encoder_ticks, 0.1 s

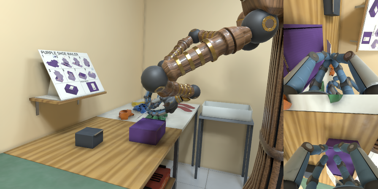R joints 42 100 -123 114 73 -45 -59, 652 -162 170, 22 14 -97, -73 68 -6, 30, tips 0 -25 179, 25 0 179, 0 25 179, -25 0 179. L joints 27 64 -123 124 -8 -105 -26, 602 8 177, 88 5 -47, 29 72 62, 4, tips 0 12 177, 12 0 178, 0 -11 178, -11 1 178. Torso joints 401. Base. Camera 179 1184 471, 37 -91 -16, -92 -38 3
2523,3190,654,3350,2879,1536,1382,30,0,-25,179,25,0,179,0,25,179,-25,0,179,2352,2778,652,3461,1961,857,1749,4,0,12,177,12,0,178,0,-11,178,-11,1,178,401,0,0,2048

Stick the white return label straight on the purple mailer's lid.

2522,3190,654,3350,2879,1536,1382,30,0,-25,179,25,0,179,0,24,179,-25,0,179,2316,2755,663,3455,1954,824,1747,0,0,8,175,7,2,176,-1,-7,176,-1,0,172,401,0,0,2048
